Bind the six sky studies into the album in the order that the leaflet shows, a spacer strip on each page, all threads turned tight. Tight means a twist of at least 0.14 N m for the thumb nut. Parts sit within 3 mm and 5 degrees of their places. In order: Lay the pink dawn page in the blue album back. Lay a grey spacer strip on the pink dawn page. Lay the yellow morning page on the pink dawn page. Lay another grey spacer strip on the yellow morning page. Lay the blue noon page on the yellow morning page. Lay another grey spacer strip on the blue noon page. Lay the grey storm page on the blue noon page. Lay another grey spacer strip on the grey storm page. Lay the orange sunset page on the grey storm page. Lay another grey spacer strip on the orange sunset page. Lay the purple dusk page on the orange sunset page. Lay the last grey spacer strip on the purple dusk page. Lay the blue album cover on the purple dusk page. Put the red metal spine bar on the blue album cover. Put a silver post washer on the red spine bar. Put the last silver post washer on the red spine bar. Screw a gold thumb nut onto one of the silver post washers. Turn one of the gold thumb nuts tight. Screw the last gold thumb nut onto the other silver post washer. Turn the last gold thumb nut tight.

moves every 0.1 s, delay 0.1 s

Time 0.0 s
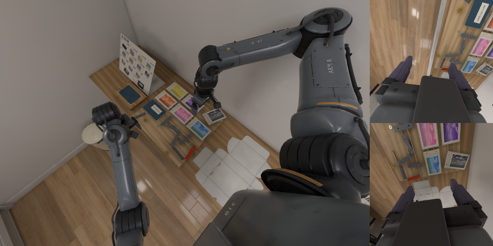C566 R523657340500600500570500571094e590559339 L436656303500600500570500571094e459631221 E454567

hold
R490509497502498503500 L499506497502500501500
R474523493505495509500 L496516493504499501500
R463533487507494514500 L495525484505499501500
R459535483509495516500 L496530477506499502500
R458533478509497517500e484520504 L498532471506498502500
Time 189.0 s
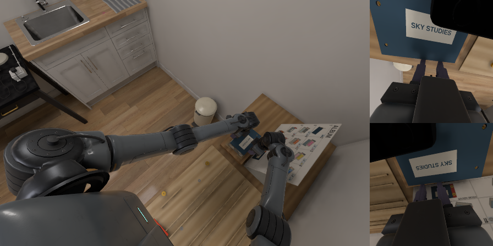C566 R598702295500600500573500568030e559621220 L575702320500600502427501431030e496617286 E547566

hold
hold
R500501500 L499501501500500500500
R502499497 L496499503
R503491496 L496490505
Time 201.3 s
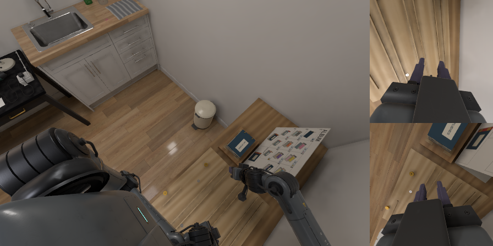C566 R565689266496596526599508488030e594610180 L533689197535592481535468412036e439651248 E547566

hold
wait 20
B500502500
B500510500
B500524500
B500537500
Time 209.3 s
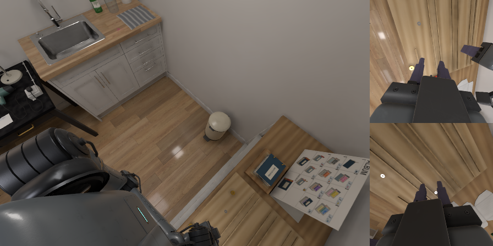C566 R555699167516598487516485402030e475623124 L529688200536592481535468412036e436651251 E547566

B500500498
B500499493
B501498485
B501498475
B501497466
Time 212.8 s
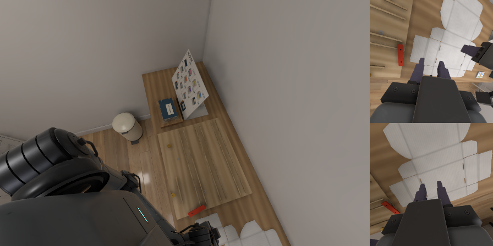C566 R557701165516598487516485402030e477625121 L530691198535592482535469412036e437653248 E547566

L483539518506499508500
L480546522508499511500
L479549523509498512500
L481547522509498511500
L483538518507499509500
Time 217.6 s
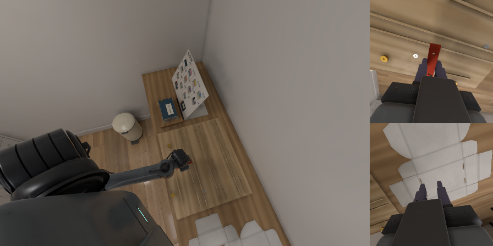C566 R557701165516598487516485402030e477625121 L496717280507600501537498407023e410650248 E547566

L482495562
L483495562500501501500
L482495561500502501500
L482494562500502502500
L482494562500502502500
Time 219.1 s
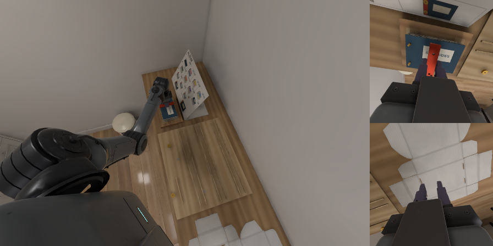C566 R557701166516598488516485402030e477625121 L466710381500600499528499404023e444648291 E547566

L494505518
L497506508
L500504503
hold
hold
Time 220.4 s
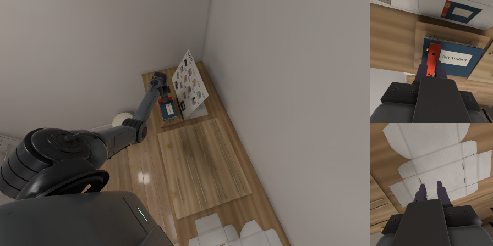C566 R557701165516598487516485402030e477625121 L463713391500600500528500404023e444641304 E547566

L499503503
L500505501
L500505501
L500505500
L500505500
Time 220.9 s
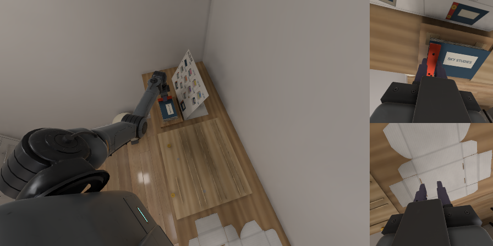C566 R557701165516598487516485402030e477625121 L462715393501600500528500404023e444639307 E547566

L500505500
hold
hold
hold
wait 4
L500504500
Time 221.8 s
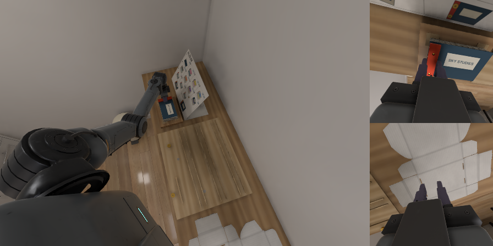C566 R557701165516598487516485402030e477625121 L462717393501600500528500404023e444639307 E547566

L500507500
L500506500
L500504500500500500510
L500503500500500500507
hold
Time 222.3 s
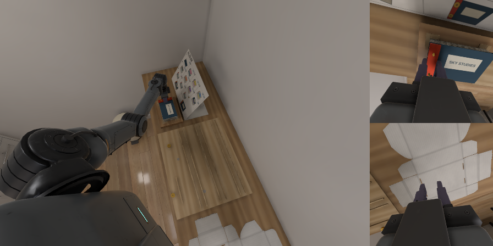C566 R557701165516598487516485402030e477625121 L462719393501600500528499404023e444638308 E547566

hold
hold
hold
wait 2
L500488498500500500497
L502476493
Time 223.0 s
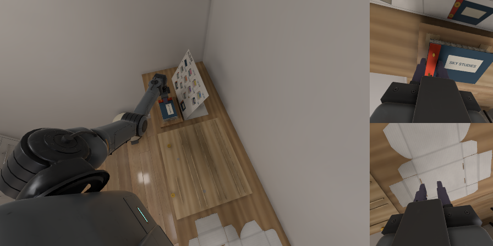C566 R557701165516598487516485402030e477625121 L462720393501600500528500404030e444638309 E547566

L505479480
L509488466
L513495452
L515499445
L516504441
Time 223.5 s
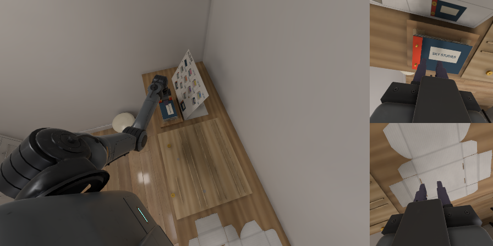C566 R557701165516598487516485402030e477625121 L466711380501600500528500404027e443647292 E547566

L515508441
L514510441
L514511441
L514511441
L514512442
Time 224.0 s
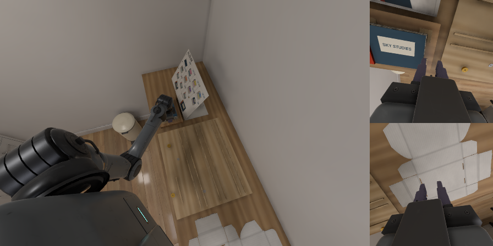C566 R557701165516598487516485402030e477625121 L473714351501600500528500404027e438654264 E547566

L513512442
L513511443
L513511442
L514511443
L513511445
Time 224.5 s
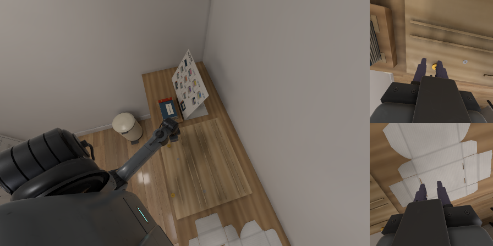C566 R557701165516598487516485402030e477625121 L481721315500600500528500404027e424652246 E547566

L512510449e480495493
L509508459e487496497
L507506470e491497500
L504504481e495498501
L503502489e498500501
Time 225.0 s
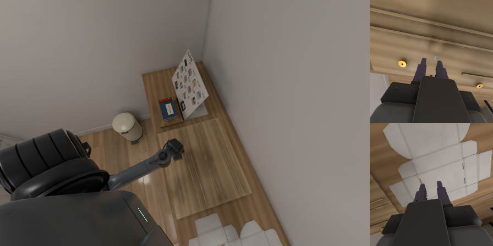C566 R557701165516598487516485402030e477625121 L487725290500600500528500404027e413650243 E547566

hold
hold
hold
hold
hold
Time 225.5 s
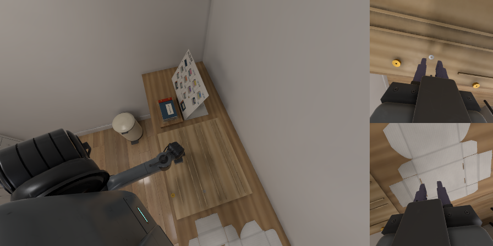C566 R557701165516598487516485402030e477625121 L488726287501600500528500404027e413650243 E547566

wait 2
L500511500
L500522499500500501500
L501521499
L501515500
L500510500
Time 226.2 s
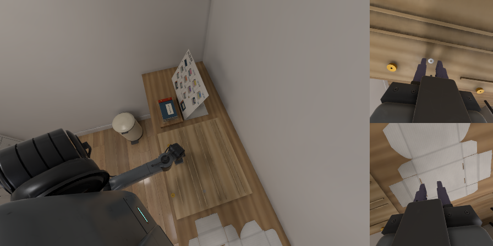C566 R557701165516598487516485402030e477625121 L488733287500600500528500404027e416650242 E547566

L499507500
hold
L500502501
L500502501500500500486
hold
hold
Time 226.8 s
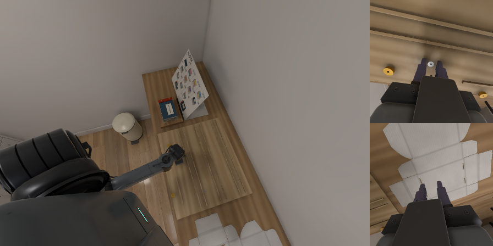C566 R557701165516598487516485402030e477625121 L488736287500600500528500404027e417650242 E547566

hold
L500502500
L500502499500500500497
hold
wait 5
L500494500
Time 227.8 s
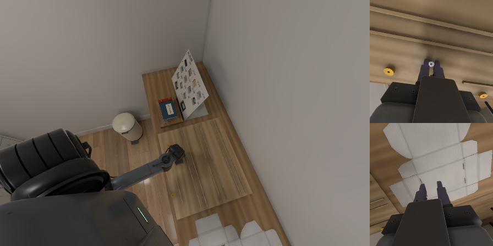C566 R557701166516598487516485402030e477625121 L488736287500600500528500404014e417650241 E547566

L499484500
L498472505
L495466513
L491471530
L486481546
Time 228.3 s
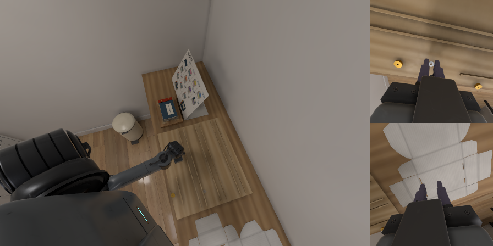C566 R557701165516598487516485402030e477625121 L487725290500600500528500404014e413650243 E547566

L483486556
L481488560
L480489562
L480489562
L480489561
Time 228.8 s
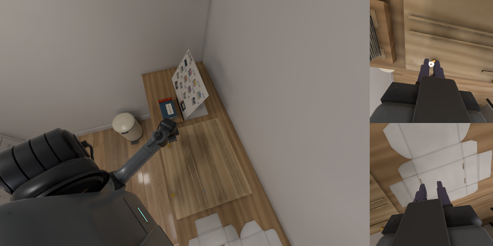C566 R557701165516598487516485402030e477625121 L478716320500600499528499404014e426653246 E547566

L480489561
L480489561
L480489562
L480492562
L480495562
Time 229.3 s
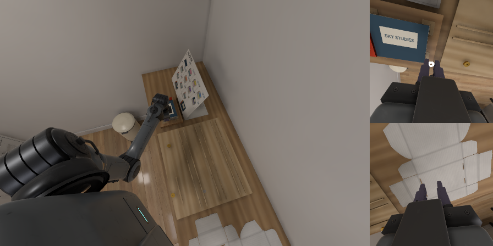C566 R557701165516598488516485402030e477625121 L468711350500600499528499404014e438654268 E547566

L481497561
L483499557
L486500546
L489501534
L493502520
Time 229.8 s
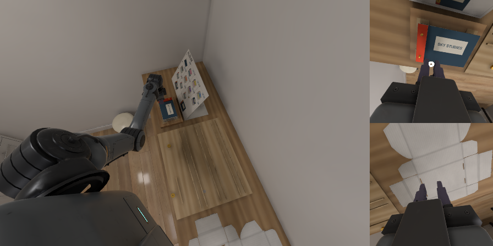C566 R557701166516598488516485402030e477625121 L457709385500600499528499404014e441645296 E547566

L496503511
hold
hold
hold
hold
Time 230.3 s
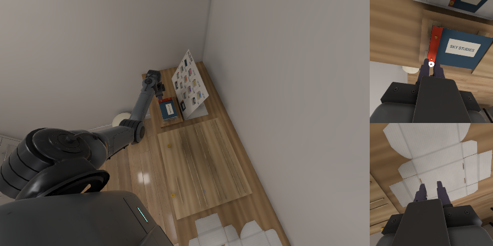C566 R557701165516598487516485402030e477625121 L455710391500600500528500404014e441642302 E547566

hold
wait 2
L500508500
L501514501
L501512501
L500508501
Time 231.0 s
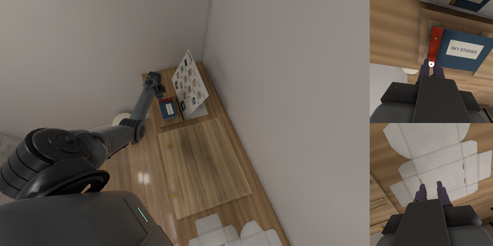C566 R557701165516598487516485402030e477625121 L455714391500600500528500404014e441642303 E547566

L500506500
L500506500
L500506500
L500505500
hold
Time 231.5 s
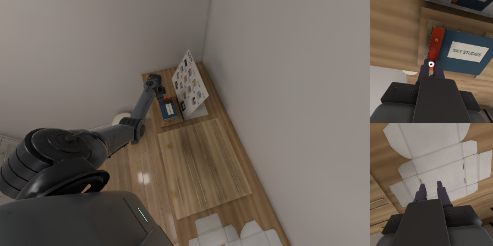C566 R557701165516598487516485402030e477625121 L455718391500600500528500404014e441641304 E547566

L500501500
hold
hold
L500500500500500500510
L500500500500500500506
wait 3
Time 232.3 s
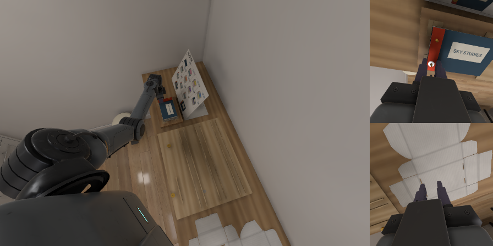C566 R557701165516598487516485402030e477625121 L455718391500600500528500404024e441641305 E547566

hold
hold
hold
L502488495500500500506
L505477488
L511481472
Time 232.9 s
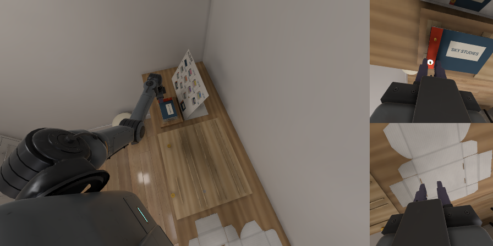C566 R557701166516598487516485402030e477625121 L456714390500600500528500404020e441642303 E547566

L517491456
L522499444
L525502439
L527504439
L529507440
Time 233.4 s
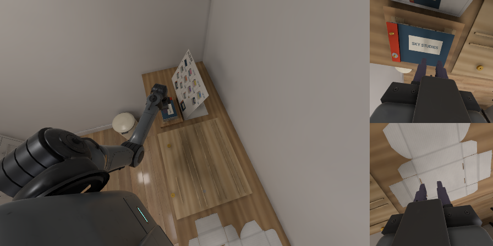C566 R557701165516598487516485402030e477625121 L466711363500600501528501404026e440652279 E547566

L530508441
L531508441
L531507441
L530507442
L530507442
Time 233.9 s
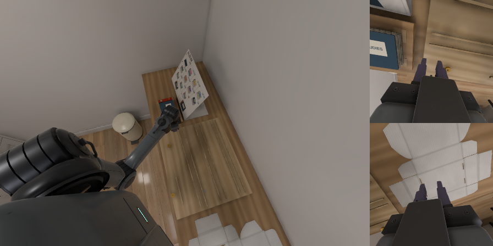C566 R557701165516598487516485402030e477625121 L481714334500600500528500404026e433654257 E547566

L531507442
L531507442
L530508442
L530507442
L531507442
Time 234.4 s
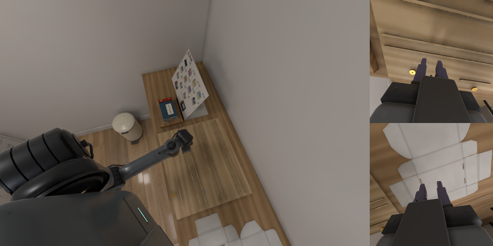C566 R557701165516598487516485402030e477625121 L500719298500600500528500404026e423653252 E547566

L531507442
L530507442e516502506
L530507443
L532507442
L531507443
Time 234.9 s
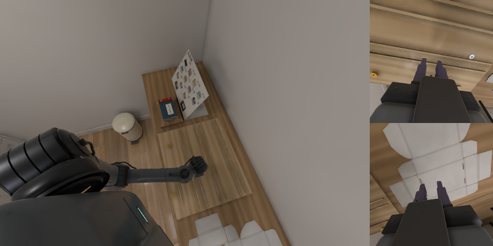C566 R557701165516598487516485402030e477625121 L517723266500600500528500404026e428654256 E547566

L528506446
L523505455
L518503466
L511502479
L506501488
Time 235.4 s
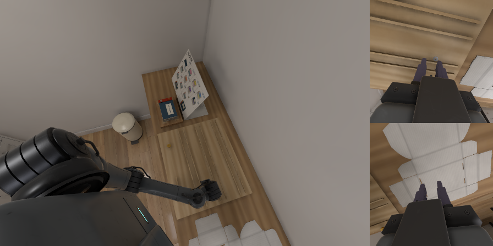C566 R557701165516598487516485402030e477625121 L529726243500600500528500404026e443654252 E547566

L503501495
L501500499
hold
hold
hold
hold
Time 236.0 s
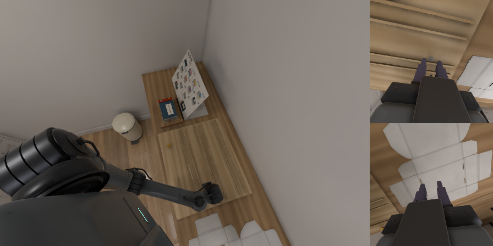C566 R557701165516598487516485402030e477625121 L531726240500600500528500404026e445653251 E547566

hold
L500511500
L500522500
L500521499
L500515500
L500511500
